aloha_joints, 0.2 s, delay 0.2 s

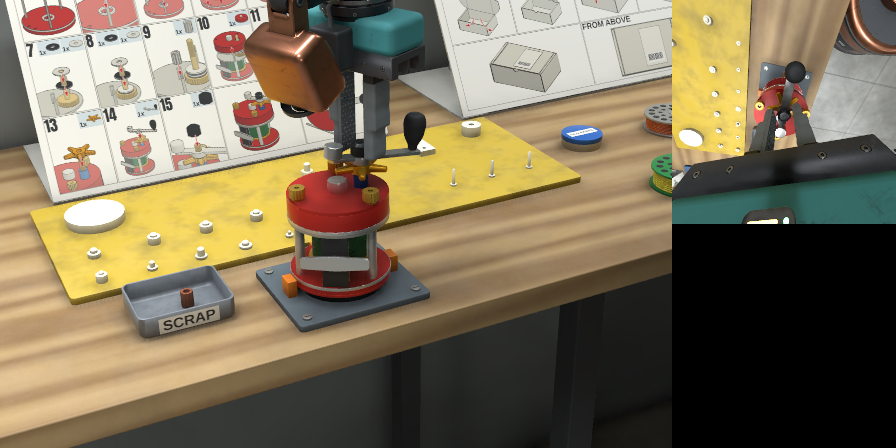R joints -28 -1 104 0 77 -67, 577 279 147, 0 0 -100, -99 -10 0, 24. Base. Camera -62 898 515, 66 -60 -45, -69 -73 -3
[-0.496, -0.009, 1.812, -0.002, 1.335, -1.175, 0.22, 0.000, 0.000, 0.000]

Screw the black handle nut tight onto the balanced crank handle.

[-0.495, -0.008, 1.811, -0.002, 1.339, -0.864, 0.09, 0.000, 0.000, 0.000]
